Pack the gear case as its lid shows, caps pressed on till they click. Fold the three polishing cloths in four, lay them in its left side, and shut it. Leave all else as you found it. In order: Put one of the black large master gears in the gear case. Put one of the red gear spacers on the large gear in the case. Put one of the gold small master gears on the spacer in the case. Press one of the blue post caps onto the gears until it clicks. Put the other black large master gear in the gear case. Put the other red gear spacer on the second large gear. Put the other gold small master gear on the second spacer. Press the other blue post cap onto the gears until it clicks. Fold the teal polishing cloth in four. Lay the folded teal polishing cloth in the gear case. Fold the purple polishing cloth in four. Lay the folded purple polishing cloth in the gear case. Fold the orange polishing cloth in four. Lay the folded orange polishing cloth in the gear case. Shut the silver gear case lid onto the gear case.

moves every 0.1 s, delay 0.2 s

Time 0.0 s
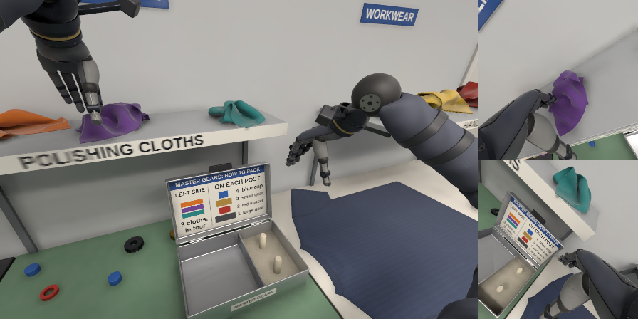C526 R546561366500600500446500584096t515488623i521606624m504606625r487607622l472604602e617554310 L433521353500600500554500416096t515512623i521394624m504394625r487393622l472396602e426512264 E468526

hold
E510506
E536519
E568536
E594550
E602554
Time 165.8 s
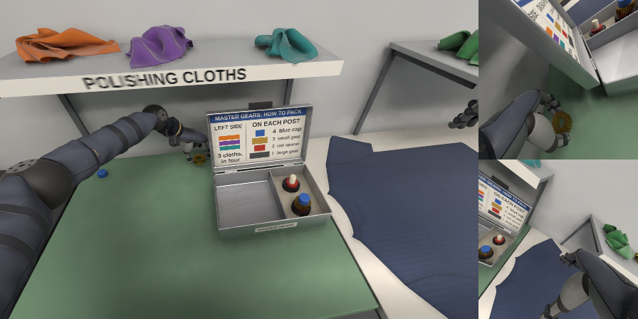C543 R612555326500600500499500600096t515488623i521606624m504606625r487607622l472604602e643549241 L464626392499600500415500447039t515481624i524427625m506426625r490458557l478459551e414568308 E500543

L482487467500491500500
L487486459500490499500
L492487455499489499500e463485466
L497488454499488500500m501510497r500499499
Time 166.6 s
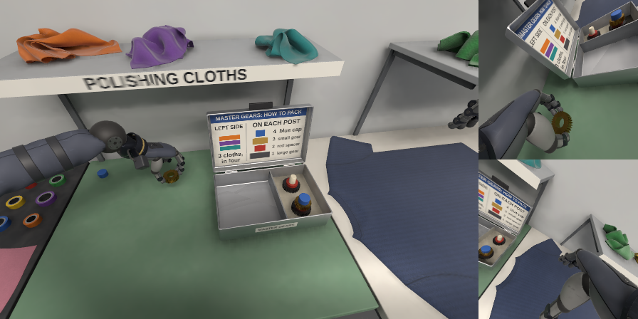C543 R612555326500600500499500600096t515488623i521606624m504606625r487607622l472604602e644550242 L451616360500600501433500426039t514481624i524427625m507426625r490457556l478458551e382559283 E500543

L536491476499495500500
L538492486500497499500e514498519
L540493493500498500500t502482496m499510497e520499525
L543493496e525499529
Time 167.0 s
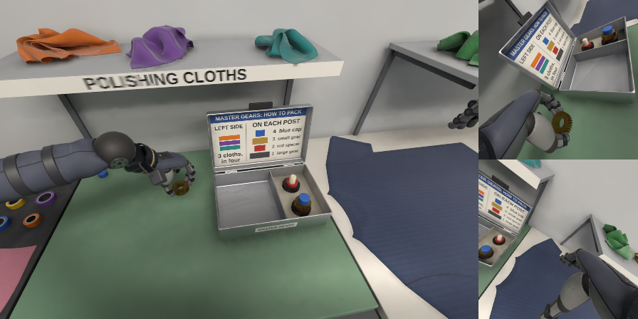C543 R612555326500600500499500600096t515488623i521606624m504606625r487607622l472604602e644549242 L464612347499600500440500420039t514481624i524427625m507426625r490457556l478458551e382558283 E500543

L545494499e531500531
L546495501500499500500e533500530
L546496503e537501529
L544498506e538501526
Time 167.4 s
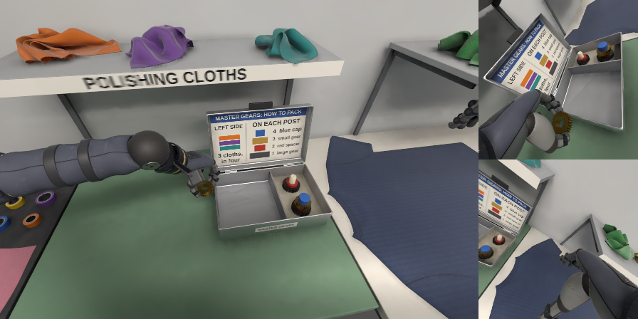C543 R612555326500600500499500600096t515488623i521606624m504606625r487607622l472604602e643549241 L482609345499600500442499419039t515481624i524427625m506427625r490457556l478458551e393558296 E500543

L543499510e538501523
L542499514e538501520
L541499516e541502518
L540499517e540501515
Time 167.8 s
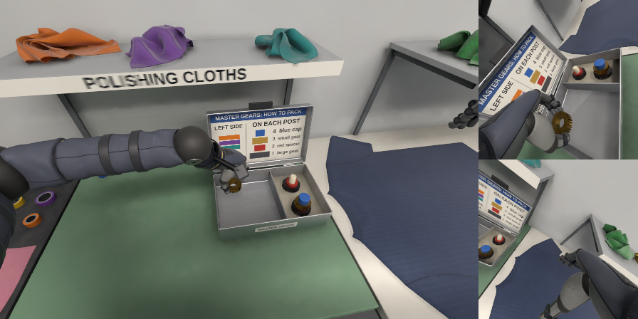C543 R612555326500600500499500600096t515488623i521606624m504606625r487607622l472604602e643549241 L502608348499600500442499418039t515481624i524427625m506427625r490457556l478458551e409558308 E500543

L539500517e539501512
L537500517e539500510
L535502517e536500507
L532503516
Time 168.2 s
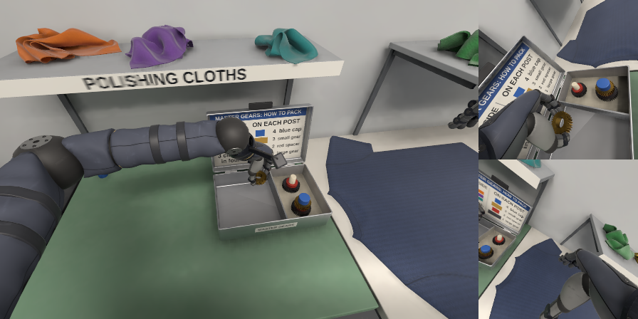C543 R612555326500600500499500600096t515488623i521606624m504606625r487607622l472604602e643550242 L520608355499600499442499418039t515481624i524427625m506427625r490457556l478458551e427559315 E500543

L529504514
L526505511
L522505508
L519505505
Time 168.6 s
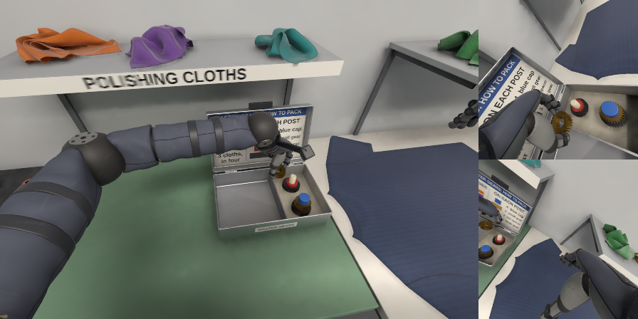C543 R612555326500600500499500600096t515488623i521606624m504606625r487607622l472604602e643549241 L533609362499600499442499418039t515481624i524427625m506427625r490457556l478458551e443559317 E500543

L516506503
L514507502
L511506501
L508505501
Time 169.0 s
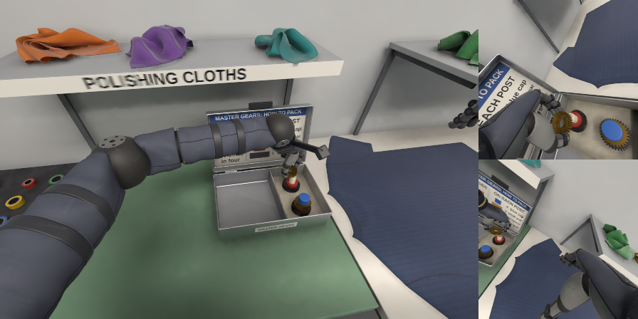C543 R612555326500600500499500600096t515488623i521606624m504606625r487607622l472604602e643549241 L543612365499600500442499418039t515481624i524427625m506427625r490457556l478458551e453561317 E500543

L505503501
hold
hold
hold
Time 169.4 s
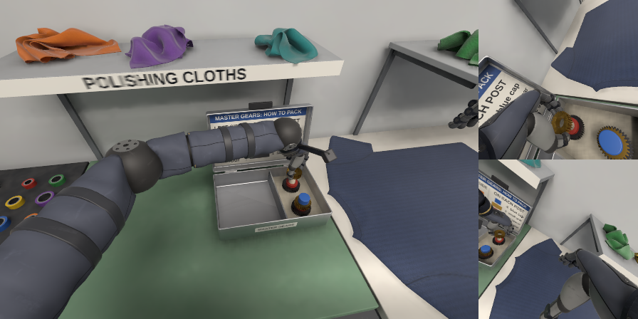C543 R612555326500600500499500600096t515488623i521606624m504606625r487607622l472604602e643549241 L547615366499600500442499418039t515481624i524427625m506427625r490457556l478458551e457563316 E500543

hold
L500501500
L500503499
L500504499
L499504500500500499500
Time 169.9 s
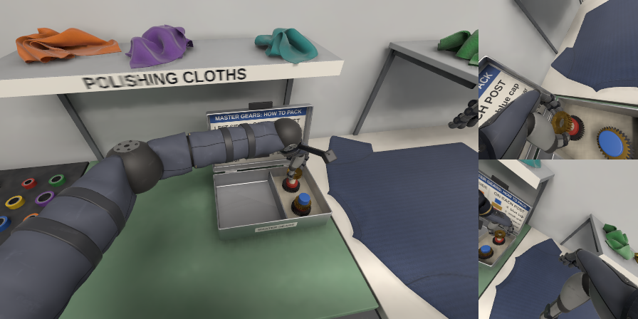C543 R612555326500600500499500600096t515488623i521606624m504606625r487607622l472604602e643549241 L547615366499600500442500418039t515481624i524427625m506427625r490457556l478458551e457563316 E500543

L499505500
L500505499
L500504500
L500504499
